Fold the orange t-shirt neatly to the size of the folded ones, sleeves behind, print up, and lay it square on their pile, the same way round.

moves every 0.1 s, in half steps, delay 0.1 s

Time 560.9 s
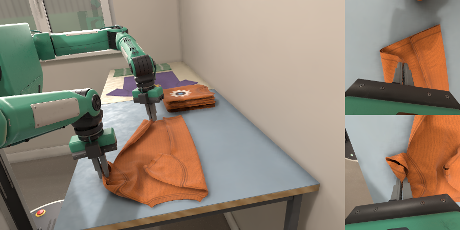C523 R445602386505600501597495523004e421522298 L473596466510600499592491463003e432524550

L470478507500486490500
L466480509500484490500
L462482509498484490500e489480518
L460486509498486490500e489484520
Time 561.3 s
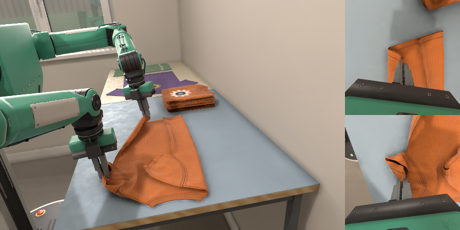C523 R445602386505600501597495523004e421522298 L468593467516599500595485472003e431522553

L458490511498486490500
R498498502 L458494511498484488500
L458500511500484488500
L458502509500484490500
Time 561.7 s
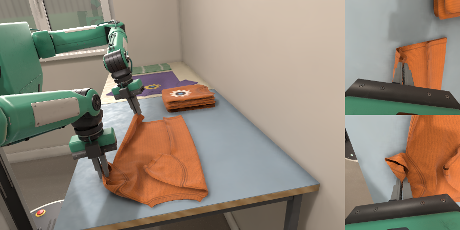C523 R445602386505600501597495523004e422521298 L458591469525597502595475484003e428519558

L460506509498484490500
L462508509498486490500
L466512507500486490500
L468516507500486490500
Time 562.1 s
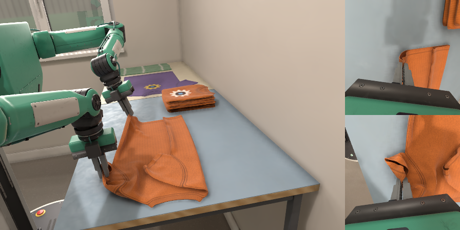C523 R445602386505600501597495523004e422521298 L451593471531595504595469493003e427520559

L472520505498488490500
L476520505498488490500
L482520503500488492500
L484520504500490492500e506512488
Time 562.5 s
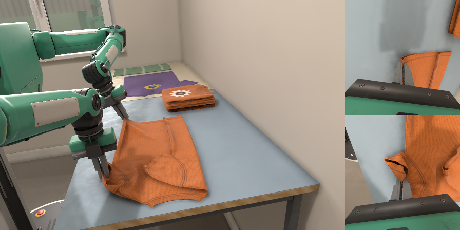C523 R445602386505600501597495523004e422521298 L446597472538592507593462502003e428524558

L488520502500490492500e506514492
L490516502498492494500
L492510504
R498498504 L494504506500498498500
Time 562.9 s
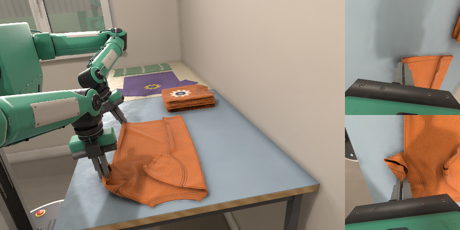C523 R445602386505600501597495523004e422522298 L444601472541591509590458508003e429528556

R498498506 L492500508
R498498506 L490500510
R498498508 L488500512
R498498508 L488500512
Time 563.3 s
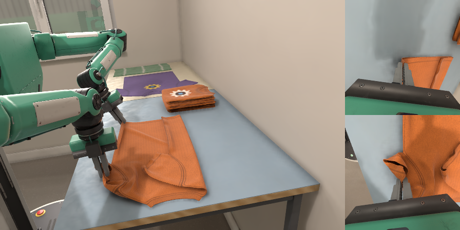C523 R445602387505600501597495523004e423521298 L443602473542590509590458508003e428529557

R498498508 L490500512
R498498508 L490500512
L490500510
R498498504 L492500506
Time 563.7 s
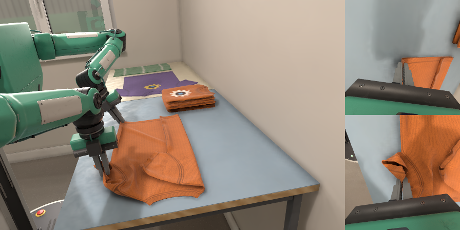C523 R445602389505600501597495523004e425521300 L440602476542590509590458508003e427529560

hold
hold
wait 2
R494498500500502500510
R490498500500504502516
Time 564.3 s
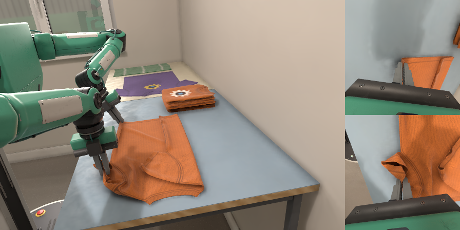C523 R445602389505600501597495523004e425521300 L440602476542590509590458508003e427529560

R490498500500506504500 L498498502
R490498500500506504510
R490498498500506504500
R490498498498506504510
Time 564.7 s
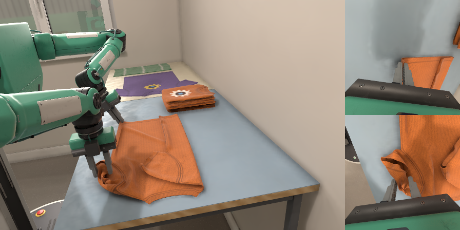C523 R443602388503600501598497519030e424522300 L440602476542590509590458508003e426529560

R490498500498506504500
R490498502500506502508
R492494500500504502500
R492488500500502500509
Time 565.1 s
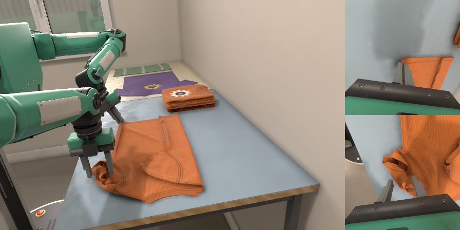C523 R442602388501600500599499515048e424522299 L440602476542590509590458508003e426529560

R492482500
R490476500500500500508
R492470500
R494466500500500500505
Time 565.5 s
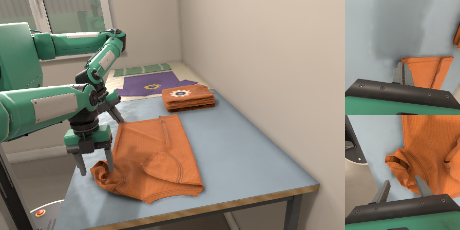C523 R440599388500600500599500514065e422521298 L440602476542590509590458508003e426529560

R496464500
R498468502
R500474502
R500482502
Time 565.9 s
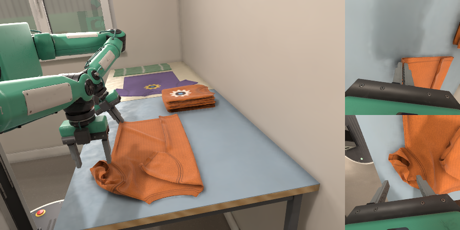C523 R440592387500600501599500514070e421520297 L440602476542590509590458508003e426529560

R498490502
hold
hold
R500500504500500500495
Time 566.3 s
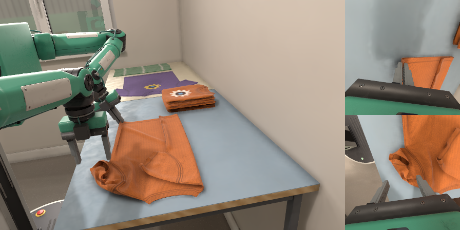C523 R440590388500600500599500514070e420519297 L440602476542590509590458508003e426529560

R502502506500500500490
R502504510
R504508514500500500495e524492517
R503514518
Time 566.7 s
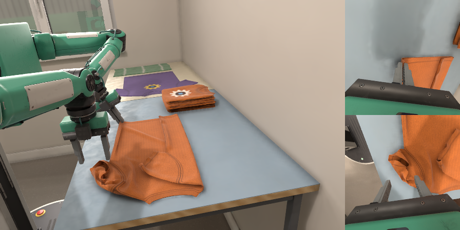C523 R440590389500600501599500514060e422519298 L440602476542590509590458508003e426529560

R505518518498500500495
R504522516
R504524514500500500496
R504526512
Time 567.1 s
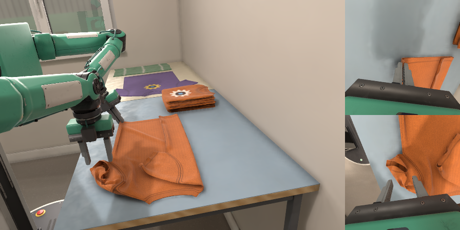C523 R442595392500600500599500514046e429519303 L440602476542590509590458508003e426529560

R504526510
R504526508
R502524506
R500518504
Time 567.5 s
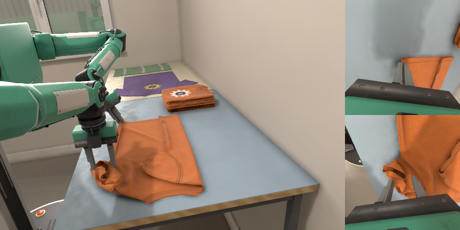C523 R443601394500600500599500514046e432520305 L440602476542590509590458508003e427529560

R500510502
hold
hold
R496498502500500500490
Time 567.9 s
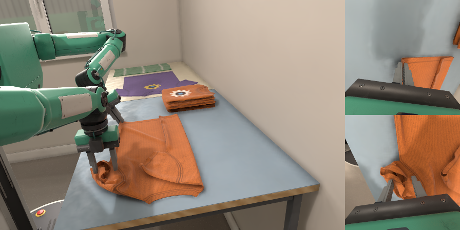C523 R444604394500600500599500514046e433521306 L440602476542590509590458508003e427529560

hold
hold
R498498500
R498498500500500500490
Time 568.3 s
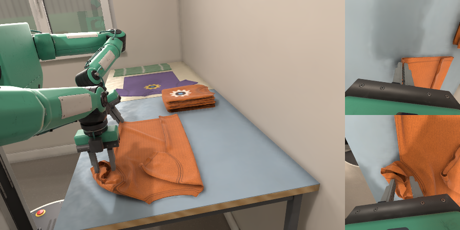C523 R443604395500600500599500514036e433521306 L440602476542590509590458508003e427529560

hold
hold
hold
R496498500498500500492
hold
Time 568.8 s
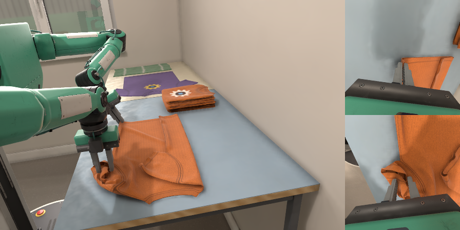C523 R443604394500600500599500514026e433521305 L440602476542590509590458508003e427529560

hold
hold
R498498502500500498491
hold
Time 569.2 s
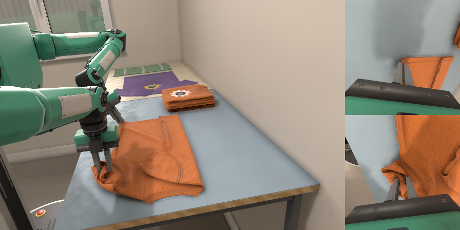C523 R443604394500600499599500514009e433521306 L440602476542590509590458508003e427529560

hold
hold
R496498500500500500495
hold
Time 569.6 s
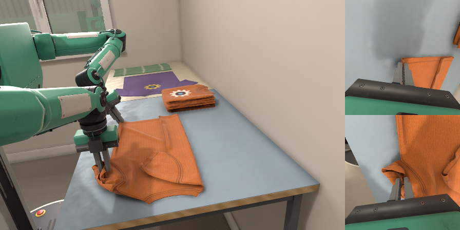C523 R443604394500600500599500514003e433522306 L440602476542590509590458508003e427529560

hold
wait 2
R498500502500500500490
hold
hold
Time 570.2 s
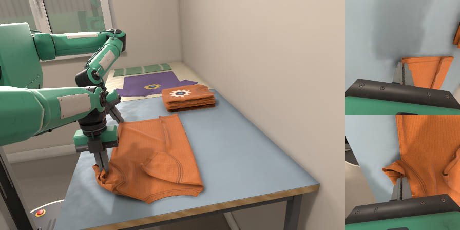C523 R443604394500600500599500514003e433522306 L440602476542590509590458508003e427529560

hold
R496490500 L498498502500500502500
R494484498500500502500 L500496502498500504500
R492480498500500504500 L500494502
R492478498 L500494502498498504500
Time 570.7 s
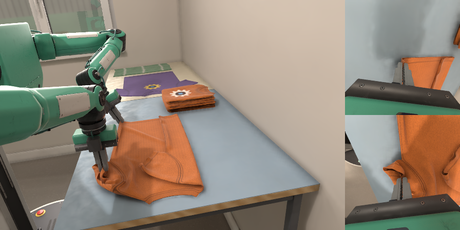C523 R442602394499600500599501514003e432521305 L440602476540591509591459508003e426529560

R490476498500500502500 L500494500498498506500
R488476496500500504500e494484498 L500494500498500506500
R486478496498500504500e496486496 L500492500498500506500
R486476496498500504500 L500492502498498506500
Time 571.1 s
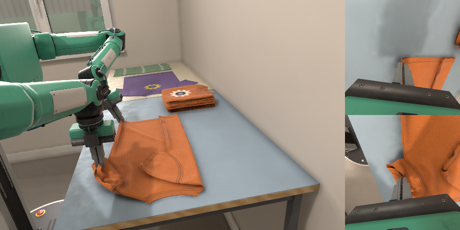C523 R441598393497600500599503514003e430519304 L441601476537593508592463509003e426528562

R486476496500500506500 L502492502498498506500
R486476494 L502492502496498508500
R486478494500502504500 L502492502496498508500
R488476496498500506500 L502492502498500508500
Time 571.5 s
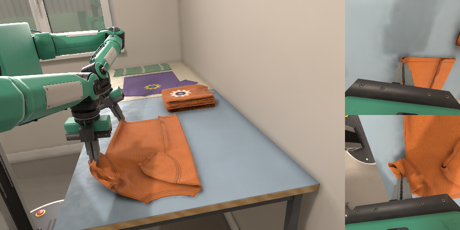C523 R438593392493600500599507514003e428518302 L441600476532595506594468511003e425527563

R492476496498500506500 L502492502498500506500
R494478498 L502492502498498506500
R496478496500500504500 L502492502498498506500
R500478498500500504500 L504494502498500506500
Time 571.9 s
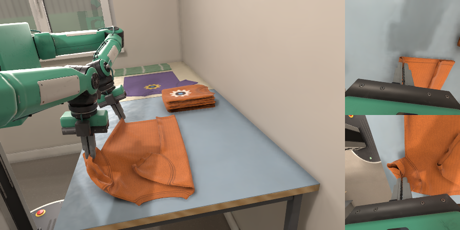C523 R437589391490600499599510513003e426517301 L442598476527596505596473512003e424526564

R504478498498500504500 L502494502498500506500
R506480500498500504500 L502494502498498506500
R508482500 L502494502498498504500
R506484500500500502500 L502496502498498504500
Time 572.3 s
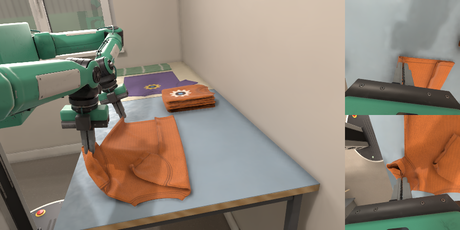C523 R438584390487599498598513513003e425516300 L443597476522598503597478513003e423525565

R502490500
L498498502
hold
hold
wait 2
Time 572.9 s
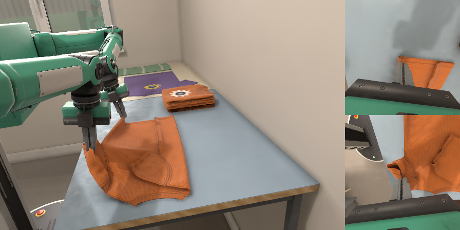C523 R439582390486599498598514514003e425515300 L443597476520598503597479513003e423525566

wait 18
R506494502500500502500 L500496502500500504500
R512490502498500504500 L502494502500500508500
R518488503498502506500 L504494502498500510500
R520488503500502506500 L506494502498500512500
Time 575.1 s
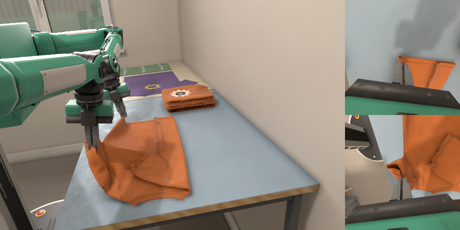C523 R441581390484599498598516513003e426515301 L444596476517599502598483513003e423525566

R524488503500500506500 L508494502500500514500
R526490505498500508500e520484513 L508494502500502516500e506492496
R528490505498500508500 L508496502498502516500
R532492505498500508500 L510496504498500516500
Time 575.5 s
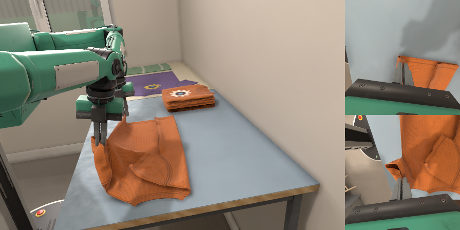C523 R446580391479598497597521513003e429513303 L446595477506600501599494512003e423524565

R532494505498500508500 L510496504497500518500
R534496505500502508500 L512496502499500518500
R536498505500502508500 L512498502497500518500
R536500503498502510500 L512498502497502520500
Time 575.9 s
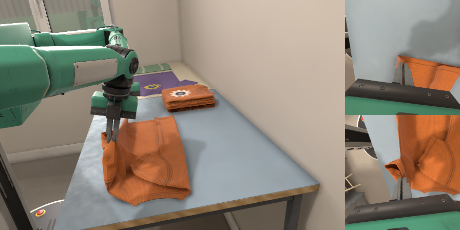C523 R454579392473596497595527512003e433512307 L449594477493600500599507512003e424525564

R534504503498500510500 L512498502497502520500
R534506505498500510500 L512500502497500518500
R534508505498500508500 L512502504499500518500
R534510505498500508500 L512504504499500518500
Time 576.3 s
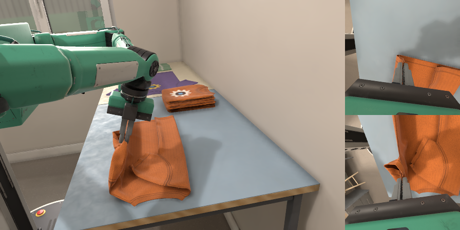C523 R463580393465593496593535511003e440512312 L452595478477597498597523511003e425527562

R532514503500500508500 L512504502497502518500
R528516503500502508500 L512502500497502518500
R524516505498502508500e523500525 L510502502498500516500
R522516505498500508500 L508504502498500514500
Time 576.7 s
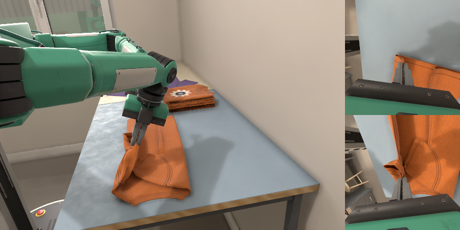C523 R469583393459591496591541510003e443514316 L455595478466594497593534510003e427530559

R520516505500500506500 L506506504500500514500
R518516503500500506500 L506506502500500514500
R514516500498500506500 L506504502500500512500e508506484
R512512502498500504500 L506504502498502508500
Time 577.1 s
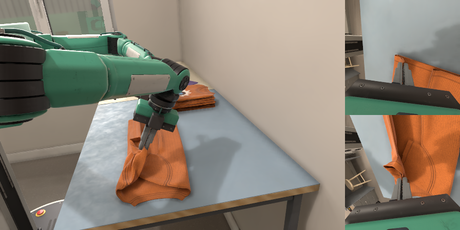C523 R474587394455589495588546510003e447514320 L457597478456590496589544510003e428532556

R506506502
L498500502500500502500
R496498500
hold
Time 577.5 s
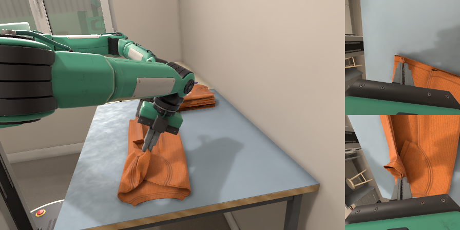C523 R475589394454588495588547509003e449515322 L458597478454588496588547509003e429533555

hold
hold
R498498502500500502500
R500500502 L498498500500500502500
R504504502500500504500 L500500502500500504500
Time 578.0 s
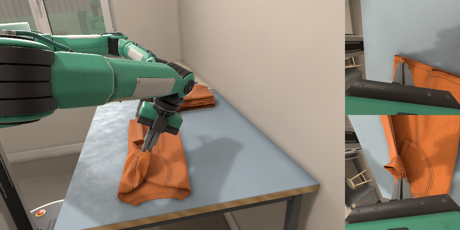C523 R475589394453588495588547510003e449515322 L458598478454588496588547509003e429533555

R508510504498500508500 L502502502500500508500
R510514506498500510500 L502504502498500510500
R512518506500500510500 L504504502498500512500
R514520506500500512500 L504504500498500512500
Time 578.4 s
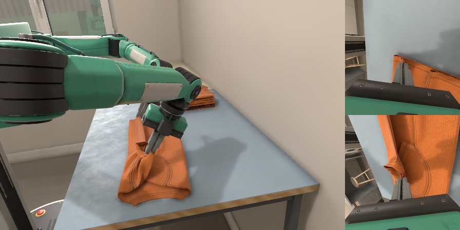C523 R477592395448585494585552509003e451517325 L458598478448585495585552509003e430534553

R512520506498500514500 L504506500500500514500
R510520506498500514500 L502508502500500514500
R508520504498500512500 L502506502498500512500
R506516504500500510500 L502504502498500510500
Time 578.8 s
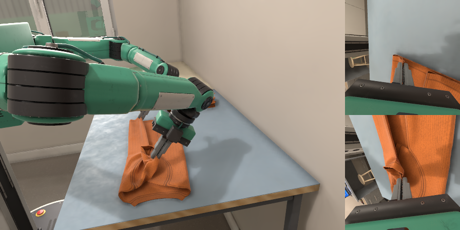C523 R480597396440580494579561508003e455520331 L460600478440580494579560508003e431537550

R504510504500500506500 L500504502500500508500
R502506504500500504500 L498502502500500506500
hold
hold
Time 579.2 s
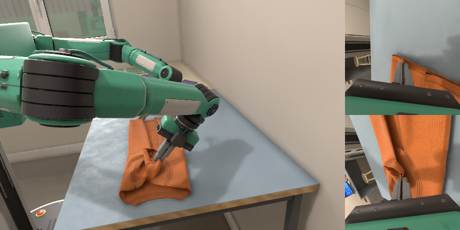C523 R481599396436577493576564508003e457523334 L460601478436576493576565508003e432539548

hold
R494496500498500500511 L496496500500500498511
R492492500498500500522 L492494500500500498522
R492488500 L492490502
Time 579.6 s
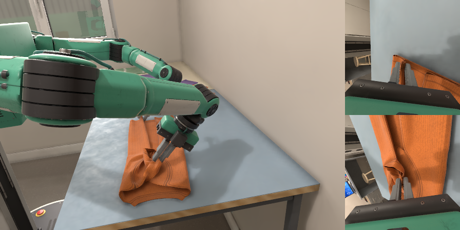C523 R481599396436577493576564508018e457523334 L460601478436577493576564508024e432539548

R494486502500500500511 L494486502500498500511
R496484502 L496484502
R500482502 L498482502500500500500e502486500
R502484500500500494500 L502484502500500494500
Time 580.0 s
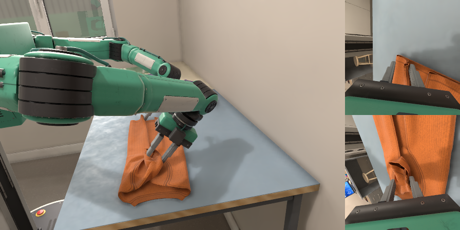C523 R480596396436577493576564508036e457522333 L459598478436577493576564509036e431538549

R504486500500500488500e494484492 L504488500500500486500
R502486502503500482500e490480486 L504490500501500482500
R502488504503500478503e488480484 L506488502503500478503
R504488502503500476500 L506488502503500476500
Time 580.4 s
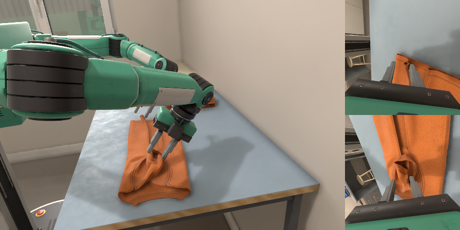C523 R481594396444583494582556509036e455519331 L460596478445583494582556509036e431534551

R504486502503500474500 L508486502503500474500
R502486502503500472500 L508488502503500472500
R500486500503500472500 L510488500503500472500
R500486500503500472500 L508490500503500472500
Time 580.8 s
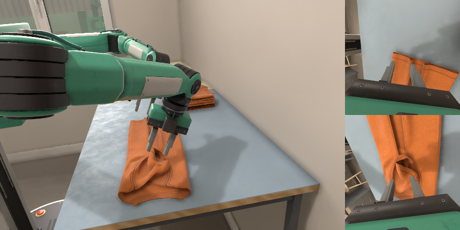C523 R482592396461592496592539510039e451516326 L462593478462592496592538510039e429529555

R498488500503500470500 L510492500503500472500
R496488502503500472500 L510492502503500472500e494476512
R494490502503500474500 L508492502503500472500
R494492500503500476500 L508492500503500474500
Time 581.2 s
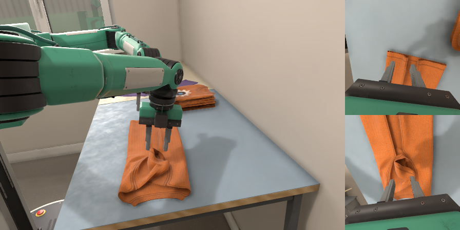C523 R482589396481598498598519511039e446514319 L465592478482598498598518511039e428525558

R494492500503500476500 L506496500503502478500
R492494500501500480500 L506496500501502480500
R492494500500500484500e490494490 L504496500500500484500
Re496494496
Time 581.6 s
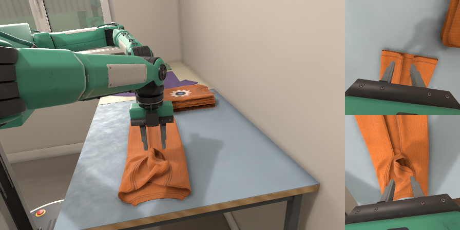C523 R481588396497600499599503511039e442513315 L467591478498600499599502510039e427522560

L500498500
L500500500500500498500
hold
hold
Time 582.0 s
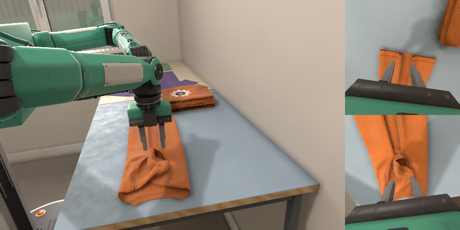C523 R481588396499600499599501511039e441512314 L467591478501600500599500511039e426521560

R494498500500498498492
R488500500500494498483 L498498502
R482504497500488498500
R478508497500484498492
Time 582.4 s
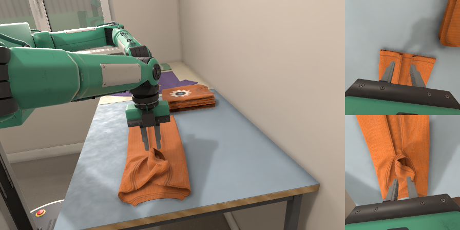C523 R479589396500600500599500515022e440513313 L467591478501600500599499511039e426521560

R474512497502480498500
R472516497502478498494
R474522497500474498500
R478526497500474498500
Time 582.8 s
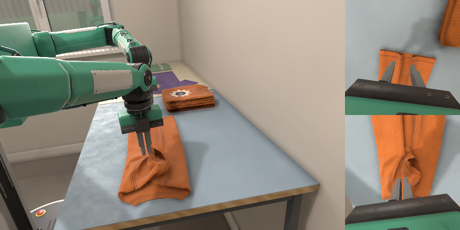C523 R474593395502600501595498531006e438515310 L467591478501600500599499511039e426521560

R482530497500474498500
R486532498500476498500
R490530500502478498500
R494526502502482498504e506504506
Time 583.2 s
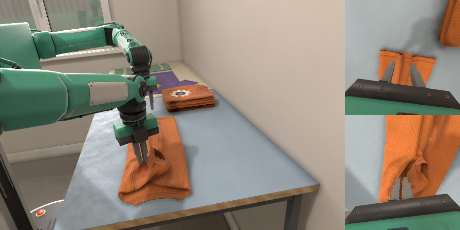C523 R471599394503600501589497546006e437517309 L467591478501600500599499511039e426521560

R496520502500488498504
R498512500500492498500
R498504500500496500497
R498498500500498500500
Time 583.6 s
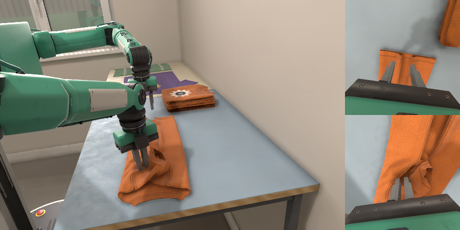C523 R471603394503600502584496554009e437518310 L467591478501600500599499511039e426521560

hold
R498498502
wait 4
R498500502
hold
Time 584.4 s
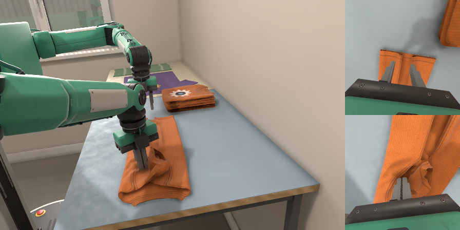C523 R471603394503600502584496554002e437518310 L467591478501600500599499511039e426521560

R498500500
R498500500
R498502502
R498502502
